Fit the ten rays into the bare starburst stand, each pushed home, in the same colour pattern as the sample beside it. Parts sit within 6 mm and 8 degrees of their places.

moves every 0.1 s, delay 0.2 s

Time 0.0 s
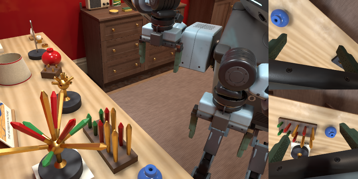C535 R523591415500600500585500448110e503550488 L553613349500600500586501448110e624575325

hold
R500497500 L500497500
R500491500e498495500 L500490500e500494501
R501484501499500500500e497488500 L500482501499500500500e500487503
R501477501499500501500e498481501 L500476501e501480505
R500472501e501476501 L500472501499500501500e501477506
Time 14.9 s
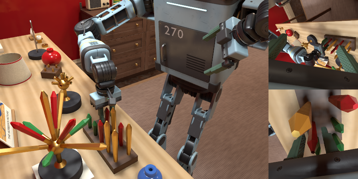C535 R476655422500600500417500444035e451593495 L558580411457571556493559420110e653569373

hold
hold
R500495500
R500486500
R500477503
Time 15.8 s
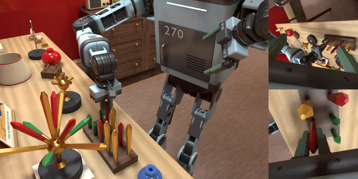C535 R476647424500600500417500444017e449589496 L558580411457571556493559420110e653569373

R493482545494507497500
R486484542491510496500
R481486538489511495500
R476485535488512495500
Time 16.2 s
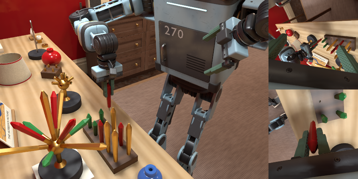C535 R476636440501600495415498448017e442586513 L558580411457571556493559420110e653569373

R472484534488512495500e499481571
R470483534489511496500
R468482533489511496500
R466483532489510496500
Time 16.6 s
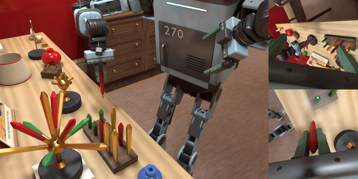C535 R466630456505597476407497464017e439580542 L558580411457571556493559420110e653569373

R465483531490510497500
R464483530491509497500
R463484530492508497500
R462485530493507497500
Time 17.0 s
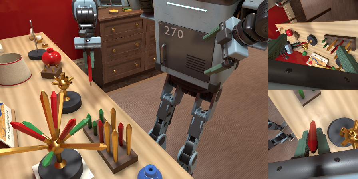C535 R452622471505591460402497480017e447569570 L558580411457571556493559420110e653569373

R461485529493507498500
R460488528494506498500
R459492527496504499500
R464497521498502499500
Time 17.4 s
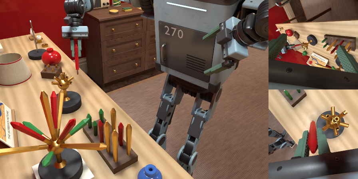C535 R436615484504586449400499491017e457559585 L558580411457571556493559420110e653569373

R474502513
R486505506
R495503502
hold
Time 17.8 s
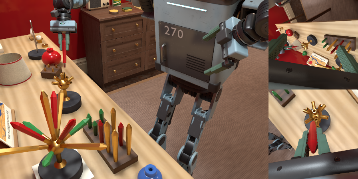C535 R421613493503583445400501495017e460557588 L558580411457571556493559420110e653569373

hold
R501504497500500501500
R501508495
R501509495
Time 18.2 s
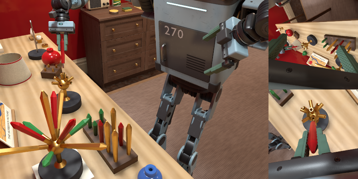C535 R420614494503584445400500495017e460557588 L558580411457571556493559420110e653569373

R500507495
R500507495
R500508495
R500508495
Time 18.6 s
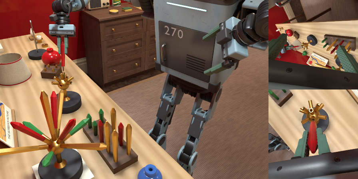C535 R420617492502584445400500495017e458558587 L558580411457571556493559420110e653569373

R501508494
R501511493
R501513492
R501514491
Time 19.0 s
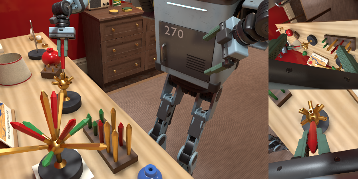C535 R420620490502584445400499495017e457559585 L558580412457571556493559420110e653569373

R501513492
R501509494
hold
R500503498
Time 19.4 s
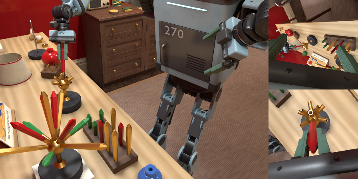C535 R420623488502584445400499495017e456561584 L558580412457571556493559420110e653569373

R500500500
R500499500
hold
hold
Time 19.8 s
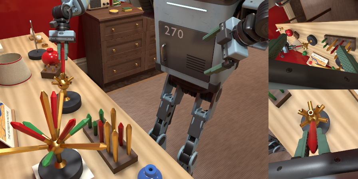C535 R420623488502584445400500495017e456561584 L558580411457571556493559420110e653569373

hold
R500499500500500500519
hold
hold
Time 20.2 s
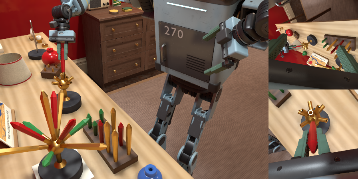C535 R420623488502584445400500495019e456561584 L558580411457571556493559420110e653569373

hold
R500499501
R500492505
R500484510
R500474513
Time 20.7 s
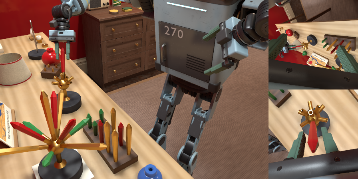C535 R420622488502584445400500495036e456560584 L558580411457571556493559420110e653569373

R501467510e509495510
R504468493501502500500
R509475475502504499500
R515485460503505499500
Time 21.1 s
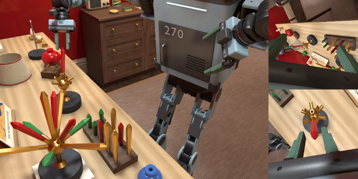C535 R420610492502584445400499496036e459557588 L558580411457571556493559420110e653569373

R519492452504506499500
R523498450504507499500
R524502451504508499500
R525505452504508499500
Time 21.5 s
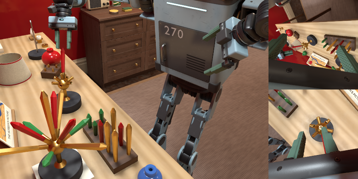C535 R427604475499586450400501504036e451563578 L558580411457571556493559420110e653569373

R526508452504507499500e480515446
R527510453504507499500
R528511454505508500500
R529511455505508499500
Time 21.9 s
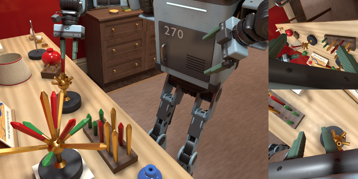C535 R438607454495590456401502515036e441571557 L558580411457571556493559420110e653569373

R530513456504507499500
R530513457504507499500
R532514458504507499500
R532515459504507499500e512505444
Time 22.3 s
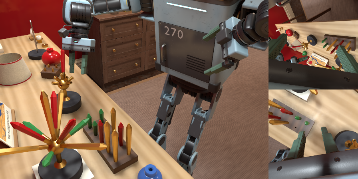C535 R450612434492593463403502526036e438576531 L558580411457571556493559420110e653570373

R533517459504506499500
R533517460504506499500
R534519461504506499500
R533518461503506500500
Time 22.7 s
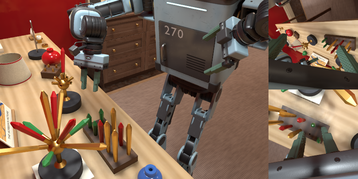C535 R464618415490595470407501536036e442579506 L558580411457571556493559420110e653569373

R531519464503505500500
R524517472
R515513481500501499500
R506506490
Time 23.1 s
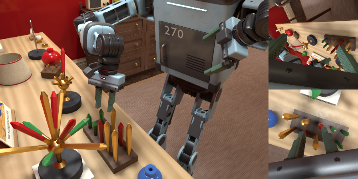C535 R478627399489597477410500543036e453583485 L558580411457571556493559420110e653569373

R501502497500500500500
hold
hold
R498513498
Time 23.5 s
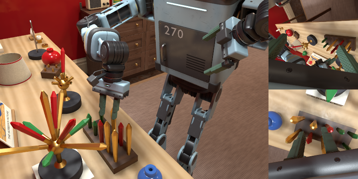C535 R480629395489597477410500544036e458584479 L558580411457571556493559420110e653569373

R496527494
R496534493
R496530492
R498524494
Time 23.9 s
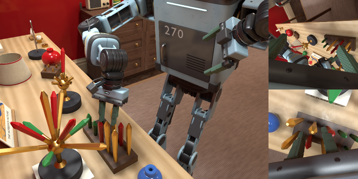C535 R479637394489597477410500544036e459586479 L558580411457571556493559420110e653569373

R499516496
R499508498
hold
hold
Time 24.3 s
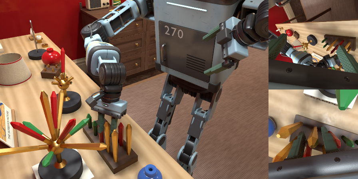C535 R478646391489597477410500544036e462591478 L558580411457571556493559420110e653569373

hold
R500500500500500500464
hold
hold
hold
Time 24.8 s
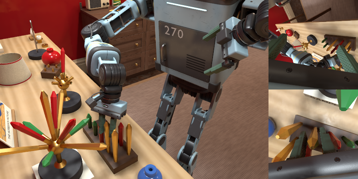C535 R478646391489597477410500544022e462591478 L558580411457571556493559420110e653569373

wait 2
R500495500
R500486500
R500472498
R501458496
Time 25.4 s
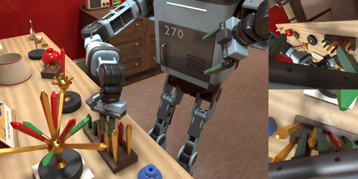C535 R478646391489597477410500544017e462591478 L558580411457571556493559420110e653569373

R501449496499501499500
R500447498498503498500
R497448504498506496500
R493451514496508495500
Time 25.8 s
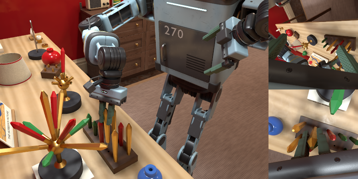C535 R478629390489596476410501544017e460583476 L558580411457571556493559420110e653569373

R489457524494510493500
R485464533493512491500
R483471539493513491500
R483479543493513491500
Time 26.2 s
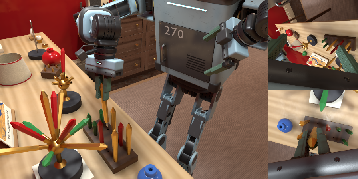C535 R476607396493595471416511554017e454576482 L558580411457571556493559420110e653569373

R482485544492514490500
R482490545492514490500
R482494546492514490500
R481496547492514490500
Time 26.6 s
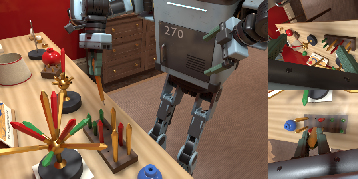C535 R469597414499592460431528567017e443577502 L558580411457571556493559420110e653569373

R481499547492514490500
R481501547492513490500
R481503547493513490500
R481504547493514490500e511484578
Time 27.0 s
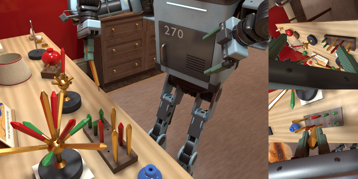C535 R461595434502586448452546574017e439581529 L558580411457571556493559420110e653569373

R482506546492514490500
R481507546492513491500
R481508545492513491500
R481509543493512491500
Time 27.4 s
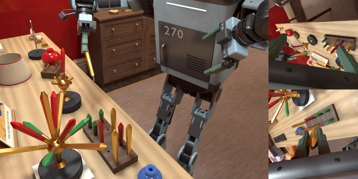C535 R453597454502578438475561575017e444575563 L558580411457571556493559420110e653569373

R482511543493512491500
R480512544492513491500e540453534
R478513545492514492500e537471528
R477513544492514492500e533490525
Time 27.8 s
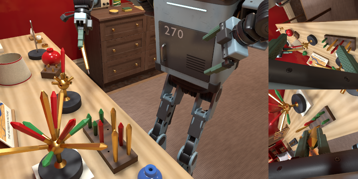C535 R446601474500571429498571571017e460551587 L558580411457571556493559420110e653569373

R478516543493513491500e529505523
R478520543493513491500e527516522
R478521542493513491500
R476524541493512491500
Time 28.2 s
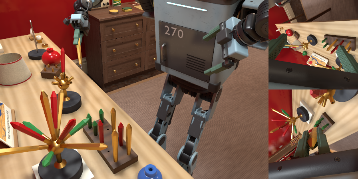C535 R436607493493562422521578559017e475545599 L558580411457571556493559420110e653569373

R474528537493511492500
R472531531494510493500
R474529522496508495500
R480523511498504497500
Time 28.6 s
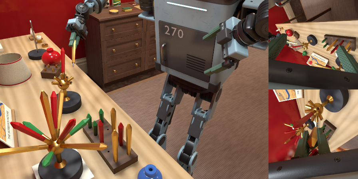C535 R426617510485553417541580544017e483556605 L558580411457571556493559420110e653569373

R488514503500502499500
hold
hold
hold
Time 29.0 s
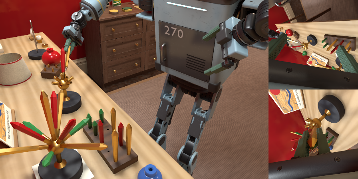C535 R417627517482550416548580537017e481563604 L558580411457571556493559420110e653569373

R500500500
R500501499
R500502495
R500503492499500499500
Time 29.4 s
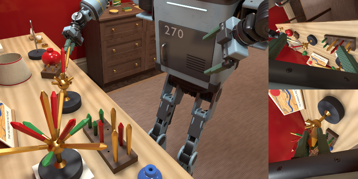C535 R417627517481551416548579537017e481562604 L558580411457571556493559420110e653569373

R501504491
R501504492500500500500
R501504492
R500504492
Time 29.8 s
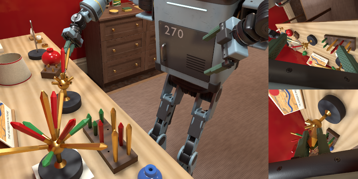C535 R417629514482550415549579537017e479563603 L558580411457571556493559420110e653569373

R500503492
R501504491
R501504489
R501505488
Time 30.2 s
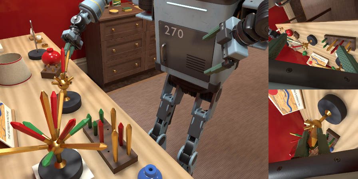C535 R417630511482550416548579537017e477564602 L558580411457571556493559420110e653569373

R501505487
R501505488
R500503491
R501502493
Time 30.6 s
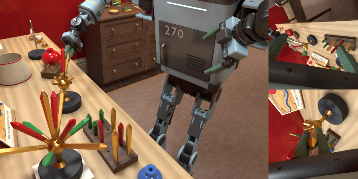C535 R417632507482550416548579537017e474565600 L558580412457571556493559420110e653569373

R500501496e500503500
R500499500
R500499500
R501499500
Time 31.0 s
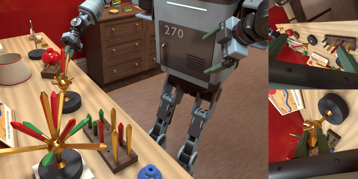C535 R417632507481550416548579537017e474565600 L558580412457571556493559420110e653569373

hold
hold
hold
hold
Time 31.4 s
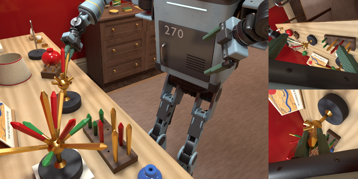C535 R417632507481551416548579537017e475565600 L558580411457571556493559420110e653569373

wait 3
R500499501499499500519
hold
R500499501500500500500
hold
R501498504
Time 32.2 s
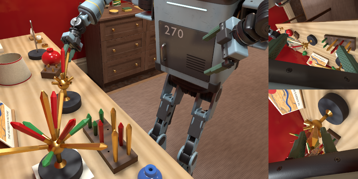C535 R417631507482550415548580537036e475565601 L558580411457571556493559420110e653569373

R503493511
R506487519500501500500
R511481526
R518479520501500498500
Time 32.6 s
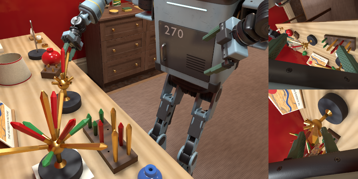C535 R418630509482550416548579537036e477564602 L558580411457571556493559420110e653569373

R526480504502499495500
R531486485504499491500
R534493470506499487500
R533499461507499485500e472473480
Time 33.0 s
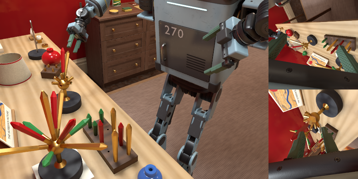C535 R426622516483552417551577538036e486557607 L558580412457571556493559420110e653569373

R529503460507499485500e467482476
R524505462507500485500e466489474
R522505463506500486500e466494473
R520505465505500487500
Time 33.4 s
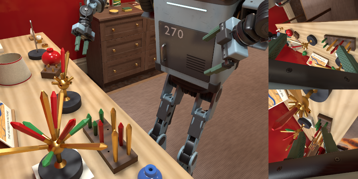C535 R439621501496563422565561546036e476545600 L558580411457571556493559420110e653569373

R517504467505500488500
R515506468505499489500
R514506468505499489500
R514507467505500489500
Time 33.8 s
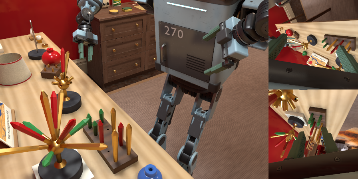C535 R448623486509569428575543551036e462545588 L558580411457571556493559420110e653569373

R514508464505500488500
R515510460506500488500
R515513456506500487500e488577462
R516517453506500487500
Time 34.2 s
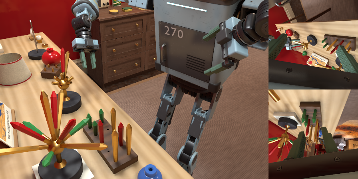C535 R454626471523571433580526555036e453564581 L558580411457571556493559420110e653569373

R517521453505500489500
R516527456504500491500
R513535463502500495500
R509538473501500498500
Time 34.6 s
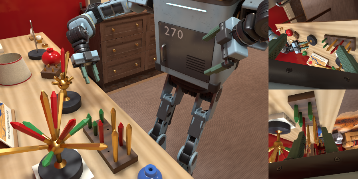C535 R460633452536571440583506556036e449594562 L558580411457571556493559420110e653570373

R505532486
R503521495
R502510499
R500503500
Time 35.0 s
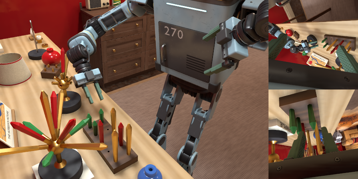C535 R464648439540570442583500556036e451607548 L558580411457571556493559420110e653570373

hold
hold
hold
R506509493
R511519485
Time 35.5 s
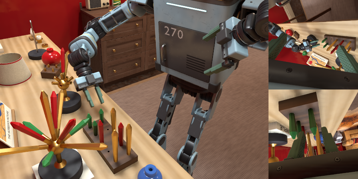C535 R464651439540571441583500556036e452608548 L558580411457571556493559420110e653570373

R514524480
R513523480
R510518485
R507512491
